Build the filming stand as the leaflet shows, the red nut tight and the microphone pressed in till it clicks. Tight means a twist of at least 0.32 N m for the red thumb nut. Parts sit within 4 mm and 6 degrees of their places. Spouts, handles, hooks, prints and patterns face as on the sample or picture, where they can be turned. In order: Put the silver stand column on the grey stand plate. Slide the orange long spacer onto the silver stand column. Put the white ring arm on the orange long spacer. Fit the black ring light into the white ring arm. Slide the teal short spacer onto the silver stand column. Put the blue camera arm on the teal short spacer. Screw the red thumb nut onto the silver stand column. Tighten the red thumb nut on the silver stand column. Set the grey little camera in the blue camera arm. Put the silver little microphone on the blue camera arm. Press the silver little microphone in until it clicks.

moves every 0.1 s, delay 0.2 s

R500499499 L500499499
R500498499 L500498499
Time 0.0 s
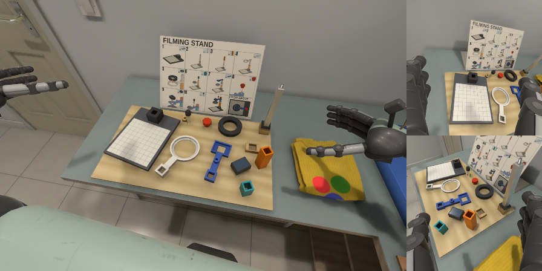C554 R576597325430545555562501578126t500425645i523574647m500574647r477574647e636592217 L403575346550537578586477455126t500576645i523426647m500426647r477426647e375506225

R500494499e500495500 L500494499e500495500
R500489499e500489500 L500489499e499489500
R500484499e500484500 L500484498e499484501
R500481498e500481500 L500481498e500481501
R500476499e501479501 L500476499e501479499
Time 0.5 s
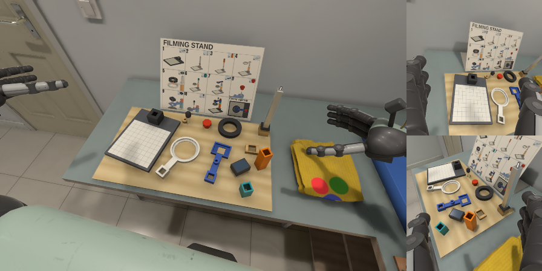C554 R576597325430545555562501578126t500425645i523574647m500574647r477574647e636592217 L403575346550537578586477455126t500576645i523426647m500426647r477426647e375506224

R500474499e501478502 L500474499e502478498
R500476499e501478501 L500476499e501478499
R500480499e500480500 L500480499e500480500
R500480499e500481500 L500479499e500481500
R500480499e500481500 L500480499e500481500
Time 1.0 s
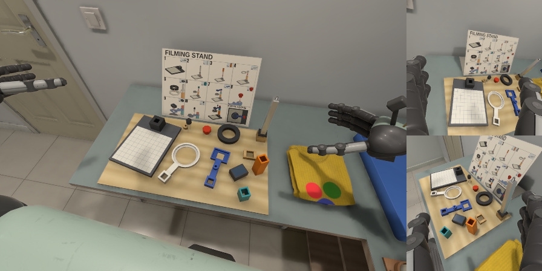C554 R576595325430545555562501578126t500425645i523574647m500574647r477574647e636591217 L403574346550537578586477455126t500576645i523426647m500426647r477426647e376505224

R499481499e500482500 L500482498e499482501
R499480499e500480500 L500480498e499481500
R500479498e500480500 L500479499e500480500
R500480498e500481500 L500480499e500480501
R500481499e500481500 L500481499e499481501
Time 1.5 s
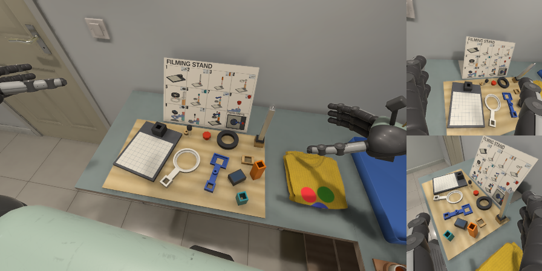C554 R576595325430545555562501578126t500425645i523574647m500574647r477574647e636591217 L403573346550537578586477455126t500576645i523426647m500426647r477426647e376505224

R500480499e500481500 L500480499e499481500
R500478499e500479500 L500478499e500479500
R500478499e500479500 L499478498e500479500
R500479499e500479500 L500478498e500479500
R500478499e500479500 L500478499e500479500
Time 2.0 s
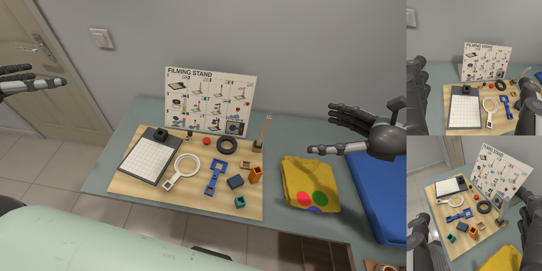C554 R576595325430545555562501578126t500425645i523574647m500574647r477574647e636591217 L403574346550537578586477455126t500576645i523426647m500426647r477426647e376505224

R500478499e500479500 L500479499e500479501
R500480498e500481500 L500480499e500480501
R500481498e500482499 L500481499e499481500
R500482499e499481499 L500482498e499482500
R500484499e499481499 L500484498e498481502
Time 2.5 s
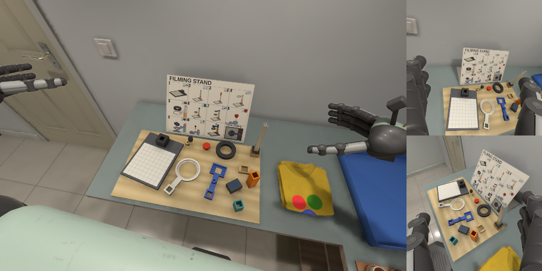C554 R576595325430545555562501578126t500425645i523574647m500574647r477574647e636591217 L403574347550537578586477455126t500576645i523426647m500426647r477426647e376505224

R500488499e499486499 L500488498e498485503
R500493499e499493499 L500493499e499493501
hold
hold
R500499498
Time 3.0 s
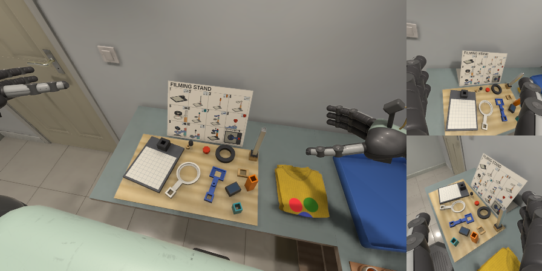C554 R576597325430545555562501578126t500425645i523574647m500574647r477574647e636592217 L403575346550537578586477455126t500576645i523426647m500426647r477426647e375506225

hold
hold
B500503501
B501511504
L498500499 B502524509
B502536514
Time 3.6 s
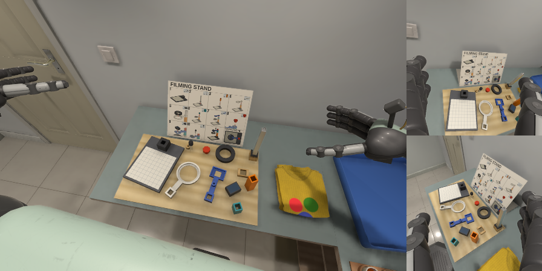C553 R576597325430545555562501578126t500425645i523574647m500574647r477574647e634592218 L403575346550537578586477455126t500576645i523426647m500426647r477426647e373506225

B502546518
B503553521
B503559523
B503561524
B503560523
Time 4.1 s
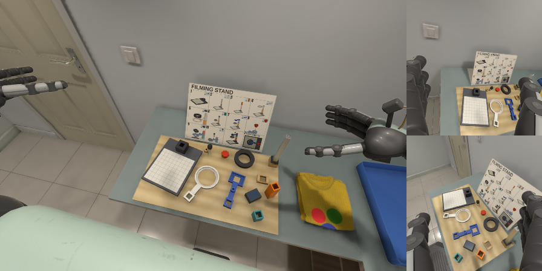C554 R575597325430545555562501578126t500425645i523574647m500574647r477574647e632592219 L402575346550537578586477455126t500576645i523426647m500426647r477426647e371506224

B503557523
B502552521
B502544517
B502534513
B501522509
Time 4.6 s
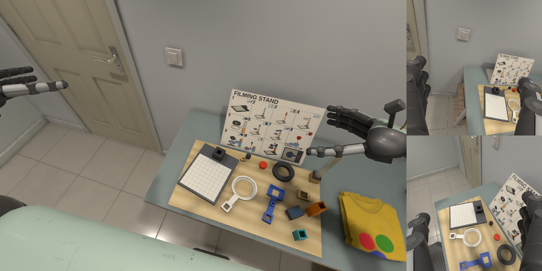C554 R576597325430545555562501578126t500425645i523574647m500574647r477574647e635592218 L403576346551537578586477455126t500576645i523426647m500426647r477426647e374506224

B501510505
hold
hold
hold
hold
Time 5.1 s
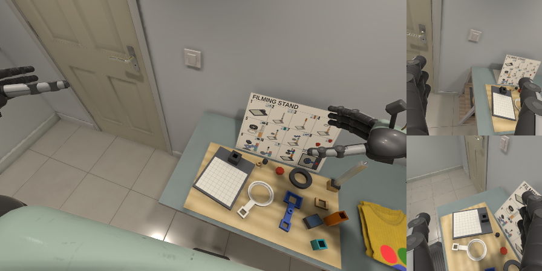C554 R577597325430545555562501578126t500425645i523574647m500574647r477574647e637592216 L404575346551537578586477455126t500576645i523426647m500426647r477426647e376506224

hold
hold
hold
hold
hold
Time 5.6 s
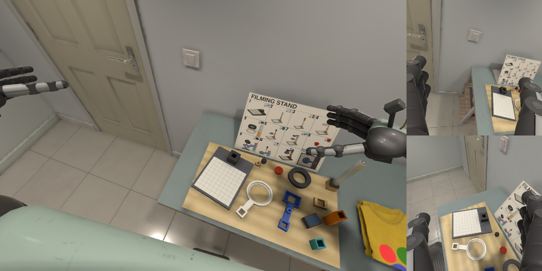C554 R576597325430545555562501578126t500425645i523574647m500574647r477574647e636592217 L403575346550537578586477455126t500576645i523426647m500426647r477426647e376506224

R504503498
R507507498500501500500
R512515497500503500500
R518523496501506500500t500501500i500499500m500499500r500499500
R524532495501512501500t500505500i500495500m500495500r500495500
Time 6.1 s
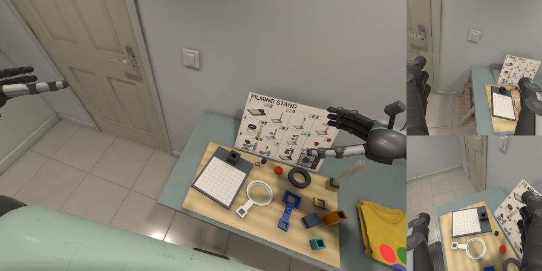C554 R578599325430545556563501578126t500425645i523574647m500574647r477574647e635593214 L403575346550537578586477455126t500576645i523426647m500426647r477426647e375506224

R528538494501518501500t500508500i500492500m500492500r500492500
R530540493501521500500t500510500i500490500m500490500r500490500
R531541493502522500500t500510500i500490500m500490500r500490500
R531541494502522500500t500508500i500489500m500489500r500489500
R530541494501521500500t500507499i500489499m500489499r500489499
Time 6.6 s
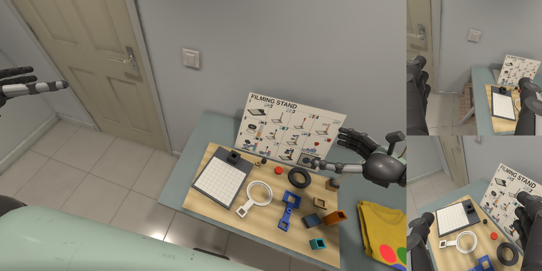C554 R593619323449543575583501556112t500434646i523564647m500564647r477564647e621606196 L403575346550537578586477455126t500576645i523426647m500426647r477426647e375506225

R530541495501521500500t500506499i500489499m500489499r500489499
R531542494502522500500t500506500i500490500m500490500r500490500
R531542494502523500500t500507499i500489500m500489500r500489500
R530542494502522500500t500508499i500489500m500489500r500489500
R530542495502522500500t500510500i500488500m500488500r500488500
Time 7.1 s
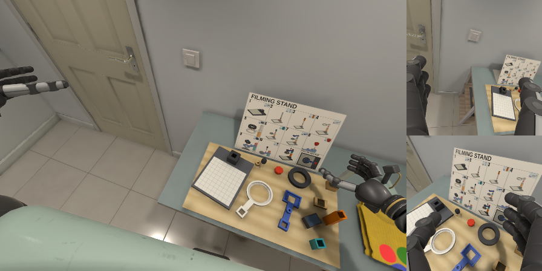C554 R611642321483540590598500519087t500443645i523548646m500548646r477548646e599619184 L403575346550537578586477455126t500576645i523426647m500426647r477426647e375506225

R531542496502522500500t500510500i500488500m500488500r500488500
R530541497501522499500t500510500i500495500m500495500r500495500e463518510
R530540497501521499500t500510500i500495500m500495500r500495500
R528538497502518499500t500510500i500497500m500497500r500497500
R526534499502514499500t500511500m500497500r500497500
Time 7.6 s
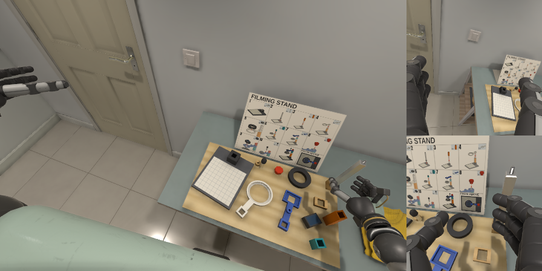C553 R629665319520537590598500478060t500456645i523533646m500533646r477533646e578629188 L403575346550537578586477455126t500576645i523426647m500426647r477426647e375506225

R523526505501509500500t500504500i500497500m500497500r500497500
R518518511500504500500t500514497i500491498m500491498r500491498
R512510512t500502500i500499500m500499500r500499500
R507505510t500504500i500499500m500499500r500499500
Rt500498501i500504501m500504501r500504501
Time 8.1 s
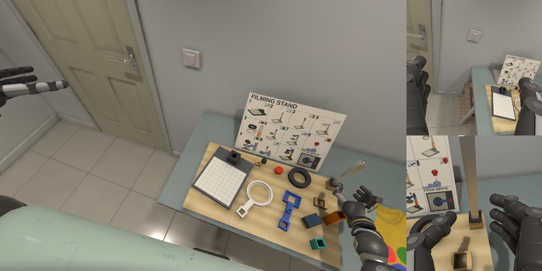C554 R641680322536536586592500461040t500469644i523527646m500527646r477527646e576633199 L403575346550537578586477455126t500576645i523426647m500426647r477426647e375506225

R500500501
hold
hold
hold
hold
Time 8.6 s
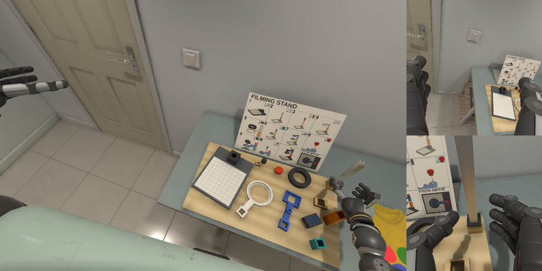C554 R642681324536536586592500461043t500469645i523530647m500530647r477530647e576634200 L403575346550537578586477455126t500576645i523426647m500426647r477426647e375506225

R502500503
R503501508t500502500i500498500m500498500r500498500
R505502515501501501500t500505500i500495500m500495500r500495500
R507503520
R508504521t500502500i500499500m500499500r500499500
R508505517t500506498i500497499m500497499r500497499
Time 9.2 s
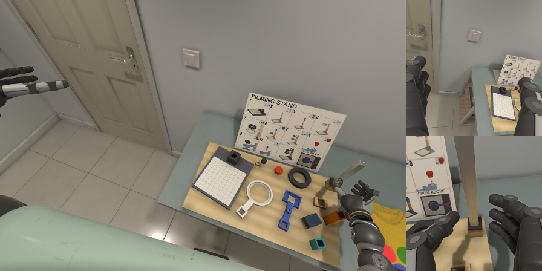C553 R643682329537535586592501460039t500471645i523527647m500527647r477527647e578635207 L403575346550537578586477455126t500576645i523426647m500426647r477426647e375506225

R507503512t500502500i500497500m500497500r500497500
R505501508i500499500m500499500r500499500
Rt500506499i500497500m500497500r500497500 L500499498
Rt500501500i500498500m500498500r500498500
Rt500502500i500499500m500499500r500499500
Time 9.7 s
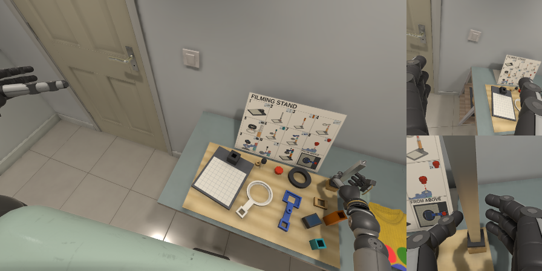C554 R646683337537535586592501460032t500475644i523524646m500524646r477524646e581635214 L403575346550537578586477455126t500576645i523426647m500426647r477426647e375506224

R501500499t500506498i500496499m500496499r500496499
Rt500501500i500498500m500498500r500498500
Rt500504501i500495500m500495500r500495500
Rt500506502i500493501m500493501r500493501
R500499499t500504501i500497501m500497501r500497501
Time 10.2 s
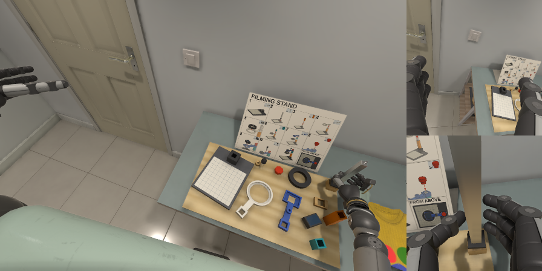C554 R647684337537536586592501460023t500479644i523520646m500520646r477520646e581635214 L403575346550537578586477455126t500576645i523426647m500426647r477426647e375506224

Rt500506498i500497499m500497499r500497499
Rt500511495i500495498m500495498r500495498
Rt500514493i500493497m500493497r500493497
Rt500513494
Rt500514495i500491497m500491497r500491497
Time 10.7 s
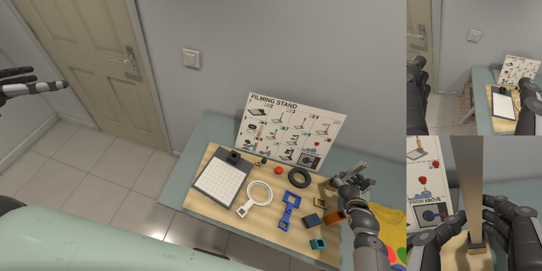C554 R646684337537536586592501460015t500483644i523517646m500517646r477517646e581635214 L403575346550537578586477455126t500576645i523426647m500426647r477426647e375506224

Rt500513495
hold
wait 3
R500498498
hold
hold
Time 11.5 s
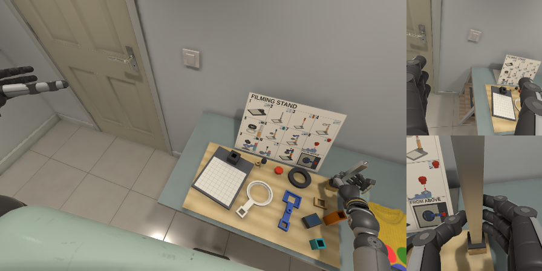C554 R646684337537536586592501460015t500483644i523516646m500516646r477516646e581635213 L403575346550537578586477455126t500576645i523426647m500426647r477426647e375506224

hold
R500494499
R500488499
R498480500
R495473501e501498491
R484475504500497500500
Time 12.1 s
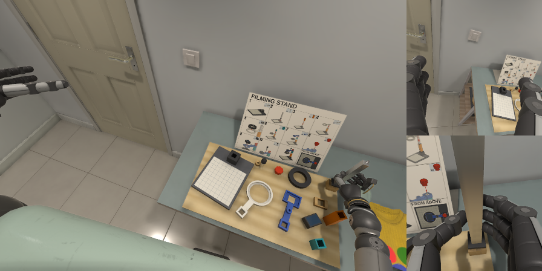C554 R646680337537536586592501460015t500483644i523516646m500516646r477516646e580635212 L403575346550537578586477455126t500576645i523426647m500426647r477426647e375506224

R473480507500494500500
R464484511500489500500
R456486514500483500500
R454488514500481499500
R454489514501480499500
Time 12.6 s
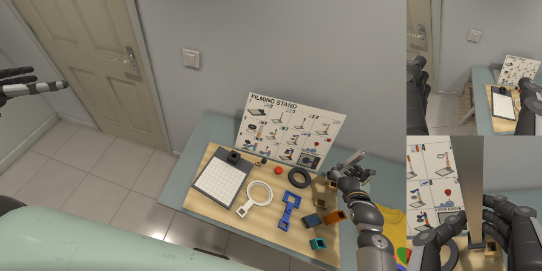C554 R633669341526536590596501472015t500483644i523516646m500516646r477516646e581634208 L403575346550537578586477455126t500576645i523426647m500426647r477426647e375506225

R453490515501479500500
R453490515500479500500
R453492515500480500500
R453493515500480500500
R452494516500479500500e519495522
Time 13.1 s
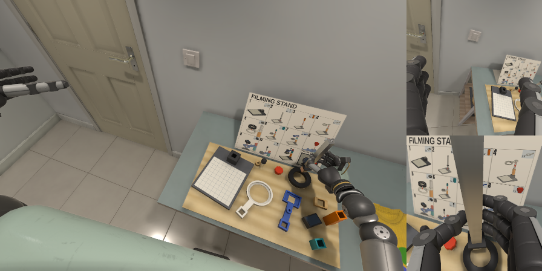C554 R605664350491535593600500510015t500483644i523516646m500516646r477516646e588632212 L403575346550537578586477455126t500576645i523426647m500426647r477426647e375506225

R454495515500480500500
R453497515500480500500
R452498516500479500500
R452498516501479499500
R452498516501480499500
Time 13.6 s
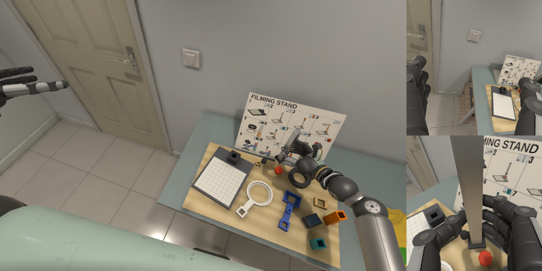C554 R578662358457536583589499546015t500483644i523516646m500516646r477516646e596630227 L403575346550537578586477455126t500576645i523426647m500426647r477426647e375506224

R451498516500480500500
R452498517500480500500
R456499515500484500500
R460500513500488500500
R469504508500493500500
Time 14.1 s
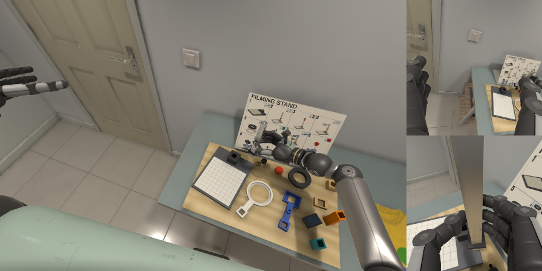C554 R550662367430536562565497576015t500483644i523516646m500516646r477516646e595625251 L403575346550537578586477455126t500576645i523426647m500426647r477426647e375506224

R479508505
R490511501500499500500
R498509500
R502505499
hold
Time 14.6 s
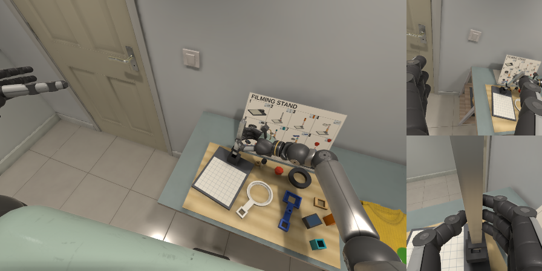C554 R538666371424536554557497582015t500483644i523516646m500516646r477516646e591624259 L403575346550537578586477455126t500576645i523426647m500426647r477426647e376506224

hold
hold
R499501496
R498504495
R498507496
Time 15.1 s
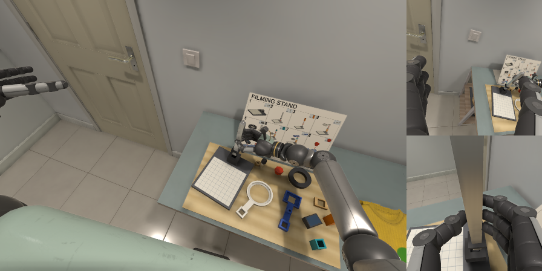C554 R538667370424536555557497582015t500483644i523516646m500516646r477516646e591624258 L403575346550537578586477455126t500576645i523426647m500426647r477426647e375506224

R500508498
R501511499
R500513499
R500514498
R501512498
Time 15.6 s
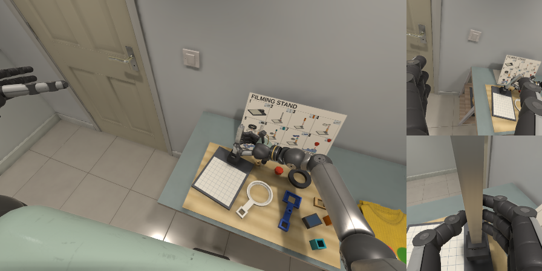C554 R537673370424536554557497582015t500483644i523516646m500516646r477516646e589624259 L403575346550537578586477455126t500576645i523426647m500426647r477426647e375506224

R502509499
R501506499
hold
R500500498
hold
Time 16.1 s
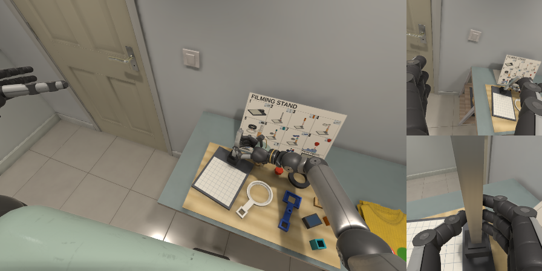C554 R537678370424535555557497582015t500483644i523516646m500516646r477516646e588623261 L403575346550537578586477455126t500576645i523426647m500426647r477426647e375506224

hold
Rt500507498i500496499m500496499r500496499
Rt500499500i500499500m500499500r500499500
Ri500501500m500501500r500501500
hold
Rt500500499i500501500m500501500r500501500
Rt500499500i500501500m500501500r500501500
Rt500495500i500505500m500505500r500505500
R501499499t500493501i500506500m500506500r500507500
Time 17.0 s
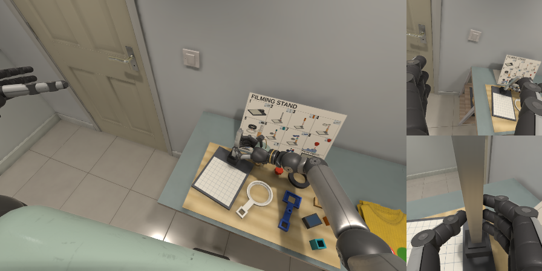C554 R537678370424536554557497582019t500481644i523518647m500518647r477518647e588623261 L403575346550537578586477455126t500576645i523426647m500426647r477426647e375506224

Rr500505500
hold
hold
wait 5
R503498497t500497500i500503500m500503500r500503500
R507497494t500494500i500506500m500506500r500506500
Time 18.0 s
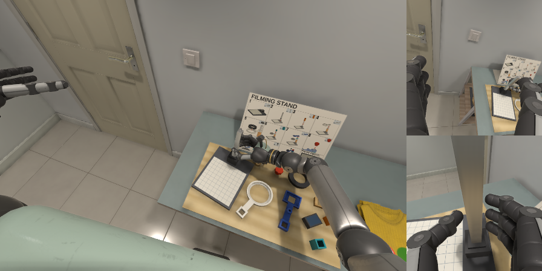C554 R537678370424536555557497582031t500475645i523524647m500524647r477524647e588623261 L403575346550537578586477455126t500576645i523426647m500426647r477426647e375506224

R513496490t500497500i500503500m500503500r500503500
R520494484t500495500i500504500m500504500r500504500
R525492478t500493500i500506500m500506500r500506500
R526492473499501500500t500493500i500507500m500507500r500507500
R528492467499505499500
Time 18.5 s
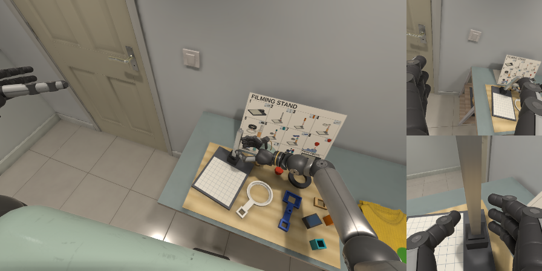C554 R544677365424536555558497582041t500470645i523529647m500529647r477529647e594625254 L403575346550537578586477455126t500576645i523426647m500426647r477426647e375506224

R530492460499508498500
R532492455498510498500
R532492454498511499500
R531492455498512499500
R531492456498512498500
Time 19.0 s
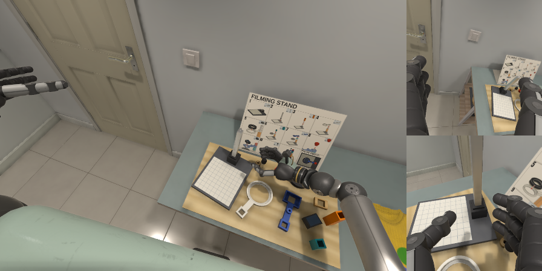C554 R560673345433540563568498573053t500464645i523535647m500535647r477534647e600628223 L403575346551537578586477455126t500576645i523426647m500426647r477426647e375506224

R532493456498511498500
R533494456498511499500
R533495457497511499500
R535497458497512499500
R538499460497512499500
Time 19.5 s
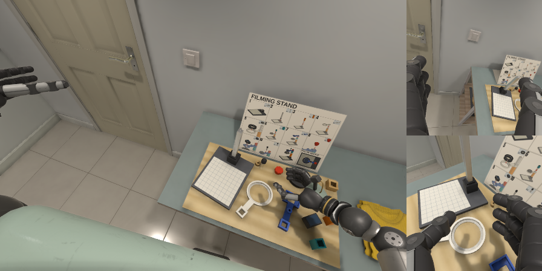C554 R578669321450545574583499556053t500464645i523535647m500535647r477534647e600622193 L403575346551537578586477455126t500576645i523426647m500426647r477426647e375506225

R539502463498511499500
R540505467498511499500
R542508470497512499500
R545511472497512499500e498488482
R546513475497512499500e500491488
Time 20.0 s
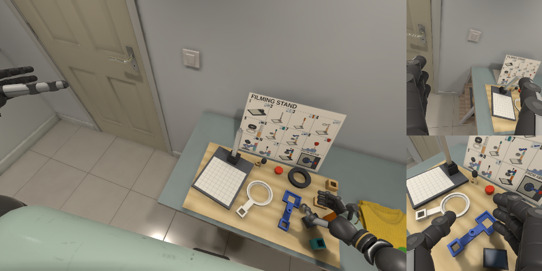C553 R600671301468550580593500537053t500464645i523535647m500535647r477534647e596614175 L403575347550537578586477455126t500576645i523426647m500426647r477426647e375506225

R546515479497511500500
R543516483497509500500
R537517489498506500500
R526518497499503500500
R516517503
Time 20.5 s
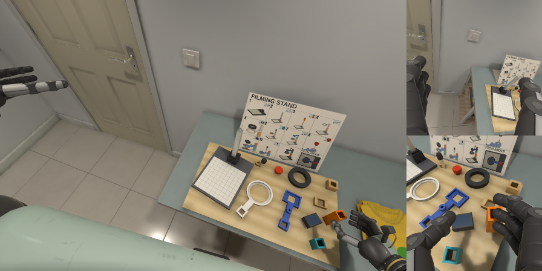C553 R625679290485555582598501518053t500464645i523535647m500535647r477535647e598611173 L403575347550537578586477455126t500576645i523426647m500426647r477426647e375506225

R505513506
R500508506
hold
hold
hold
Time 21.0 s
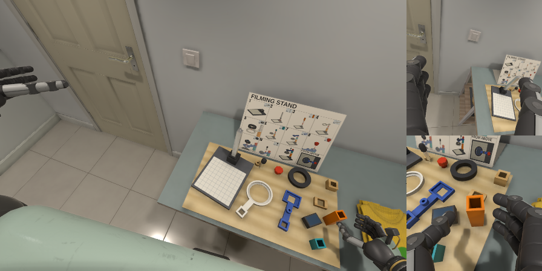C554 R631686292486555582599501516053t500464645i523535647m500535647r477535647e600614178 L403575346550537578586477455126t500576645i523426647m500426647r477426647e375506225

hold
R500504502
R500508505500501500500t500502500i500498500m500498500r500498500
R500514509t500501500i500499500m500499500r500499500
R500519512501501500500t500505499i500497499m500497499r500497499
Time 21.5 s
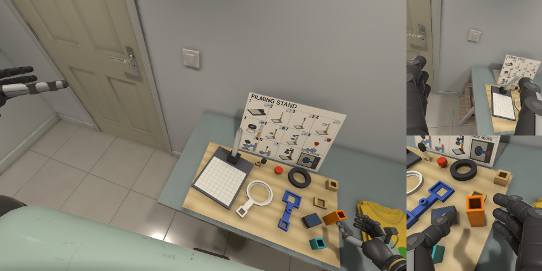C553 R630687292486556582599501516053t500464645i523535647m500535647r477534647e600615179 L403575347550537578586477455126t500576645i523426647m500426647r477426647e375506225

R499520512t500502500i500498500m500499500r500499500
R499518510500501500500t500504500i500495500m500495500r500495500
R499513507t500504500
R499509505t500501500i500499500m500499500r500499500
Rt500506499i500497500m500498500r500498500
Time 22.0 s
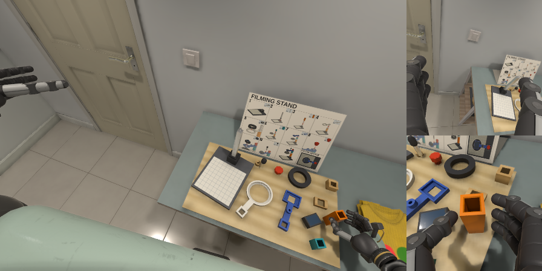C554 R630697298487555583599501515046t500468645i523531647m500531646r477531647e599620187 L403575346550537578586477455126t500576645i523426647m500426647r477426647e375506225

Rt500501500i500499500
Rt500503500i500498500
Rt500507498i500496499m500495499r500495499
R500500500t500502500i500497500m500497500r500497500
Rt500505500i500494500m500495500r500495500
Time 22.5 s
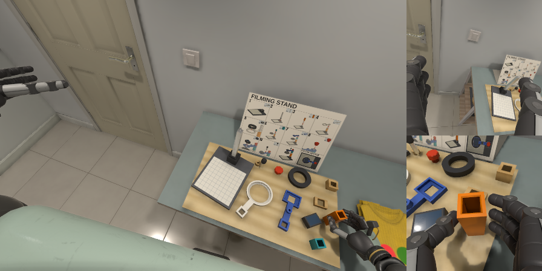C553 R630698300487555583599501514038t500472644i523528646m500528646r477528646e599620188 L403575346550537578586477455126t500576645i523426647m500426647r477426647e375506225

Rt500503501i500492500m500493500
Ri500496500m500496500r500496500
Rt500499500i500501500m500496500r500496500
R500500499t500499500m500501500r500495500
Rt500504499i500497500m500499500r500499500
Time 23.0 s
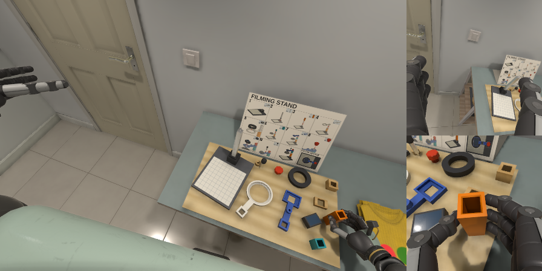C553 R630698300487555583599501514030t500475645i523522647m500522647r477523646e600620188 L403575346550537578586477455126t500576645i523426647m500426647r477426647e375506225

Rt500512497i500494499m500496499r500498499
Rt500518494i500491498m500492498r500495498
Rr500493497
Ri500491497m500491497r500491497
hold
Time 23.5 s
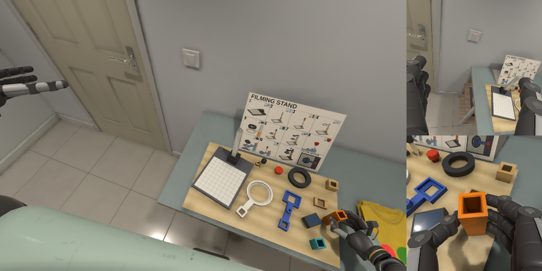C553 R630698300487555583599501514027t500477644i523522647m500522647r477522646e600620188 L403575346550537578586477455126t500576645i523426647m500426647r477426647e375506225

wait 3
R500500500
hold
R500500500
hold
hold
R500495500
R499489501
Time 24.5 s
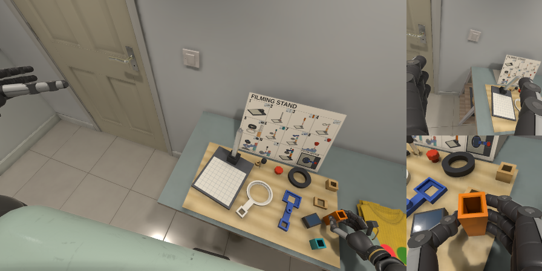C553 R630699300487555583599501514027t500477644i523521646m500522646r477522646e600620188 L403575346550537578586477455126t500576645i523426647m500426647r477426647e375506225

R496481503
R490475507500499500500
R481473515500497500500
R472475522500494500500
R466475527500492500500
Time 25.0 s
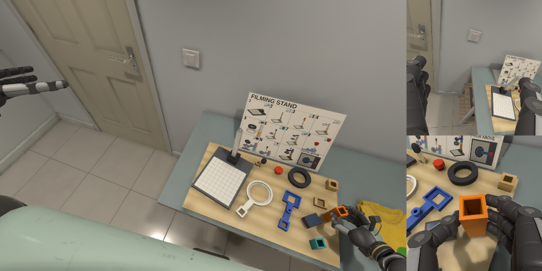C553 R625688303486555582599501516027t500477644i523521646m500522646r477522646e599619185 L403575347550537578586477455126t500576645i523426647m500426647r477426647e375506225

R465474529501490500500
R465473529501489500500
R464473529500489500500
R463473529500489500500
R464473528500489500500
